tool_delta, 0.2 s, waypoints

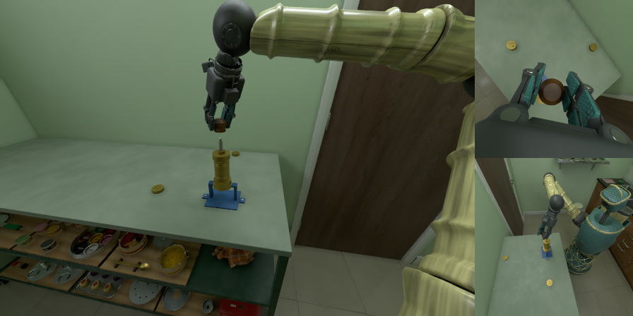R -60 126 487, -24 87 43, 88 1 48, 41. Base. Head -19 28. Camera 422, 0 47 88, 100 0 0

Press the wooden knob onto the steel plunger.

R483494500500500500492 B500500500 E500500
